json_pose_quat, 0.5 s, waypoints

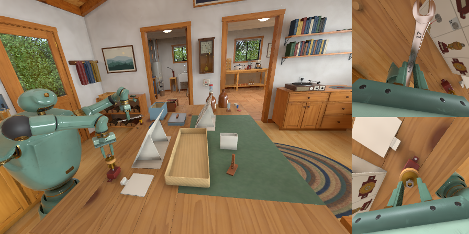R 506 -8 154, -1 0 -100, -68 -73 1, 33. L 442 366 230, 0 0 -100, 68 -73 0, 16. Base. Camera 1072 -623 630, -22 91 -36, 98 20 -8
{"right": {"position": [0.506, -0.008, 0.154], "rotation": [0.003, 0.931, -0.364, -0.003], "gripper": 0.033}, "left": {"position": [0.442, 0.366, 0.230], "rotation": [0.001, 0.930, 0.368, 0.002], "gripper": 0.016}, "base": [0.000, 0.000, 0.000]}

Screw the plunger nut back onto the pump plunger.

{"right": {"position": [0.506, -0.008, 0.155], "rotation": [-0.001, 0.979, 0.206, 0.000]}, "left": {"position": [0.443, 0.366, 0.230], "rotation": [0.000, 0.930, 0.368, 0.003], "gripper": 0.000}}
